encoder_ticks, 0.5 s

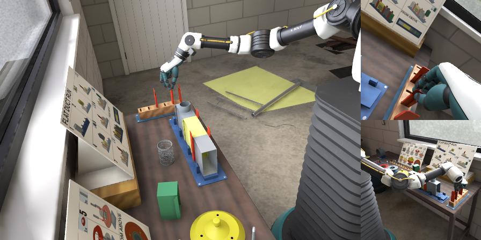R joints 31 55 61 67 -62 -20, 509 -624 914, 10 12 -99, 99 -9 9, 0, tips 15 42 124, 25 52 126, 4 53 124, -9 40 61, -21 40 56. Torso joints 353. Base. Camera 809 524 1521, -23 -80 -56, -94 34 -10
2397,2669,2736,2812,1342,1818,0,15,42,124,25,52,126,4,53,124,-9,40,61,-21,40,56,353,0,0,2048

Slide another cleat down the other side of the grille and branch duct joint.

2445,2652,2857,2723,1245,1949,0,21,79,102,18,32,115,5,36,114,-10,41,57,-21,41,52,353,0,0,2048
